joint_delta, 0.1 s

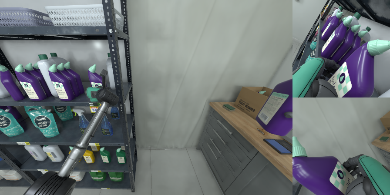R joints -18 36 68 133 93 -72 62, 333 -392 148, 55 80 -25, 82 -57 0, 78, tips 14 1 125, 20 94 126, 3 94 126, -13 93 121, -27 91 108. L joints 38 13 -20 99 -41 -84 129, 632 289 76, 96 12 -26, 12 -99 -1, 78, tips 17 1 125, 21 -92 126, 4 -93 125, -12 -92 122, -28 -92 108. Torso joints 431. Base. Camera 93 1 300, 89 1 -46, 1 -100 0

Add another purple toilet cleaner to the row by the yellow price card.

R500501502502500500503485t502526499i500488501m501490499r501494500l499501500 L497501502502503499499485t500473500i499516500m500507500r500505500l500499499 B500500500
